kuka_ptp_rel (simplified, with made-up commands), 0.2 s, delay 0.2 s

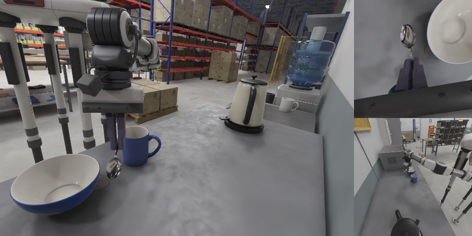R joints 53 106 93 50 78 93 -14, 377 -672 124, 2 -10 -100, -100 -3 -2, 5. Torso joints 606. Camera 452 -1009 321, 14 92 -37, 99 -11 8

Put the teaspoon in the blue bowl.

PTP_REL {A1 7.79, A2 -0.21, A3 0.93, A4 -8.60, A5 -0.17, A6 4.23, A7 2.34}
GRIP(0.1)
